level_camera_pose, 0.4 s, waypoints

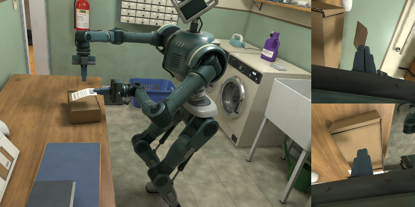R -300 508 1184, 9 97 -23, 93 0 36, 0. L -216 521 1080, -94 0 -35, 0 -100 0, 0. Base. Camera 1463, 6 45 89, 99 -14 0
R425627546509597477593500536000 L446630520406500465500400500000 B500500500

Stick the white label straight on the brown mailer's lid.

B503453506
